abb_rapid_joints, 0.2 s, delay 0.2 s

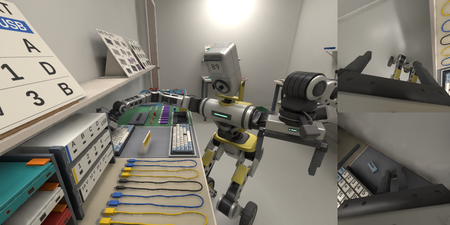R joints 112 62 -113 77 -93 44 19, 632 -436 821, 72 -1 -69, -1 -100 0, 17. L joints 150 55 -126 90 -58 106 -140, 400 340 954, 0 0 -100, 19 -98 0, 110. Torso joints 164. Base. Camera 865 384 1239, -64 -68 -35, -72 69 -4
T_ROB_R: MoveAbsJ [111.6,62.3,-112.8,76.8,-93.2,44.5,19.2], vmax, fine, tool0;
T_ROB_R: g_MoveTo 17.0;
T_ROB_L: MoveAbsJ [150.3,54.9,-126.4,89.7,-58.5,106.2,-140.2], vmax, fine, tool0;
T_ROB_L: g_MoveTo 110.0;
Set_torso [163.9];
Set_base [0.0,0.0,0.0];

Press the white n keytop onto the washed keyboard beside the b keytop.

T_ROB_R: MoveAbsJ [111.6,62.4,-112.8,77.0,-93.3,44.5,19.3], vmax, fine, tool0;
T_ROB_R: g_MoveTo 23.0;
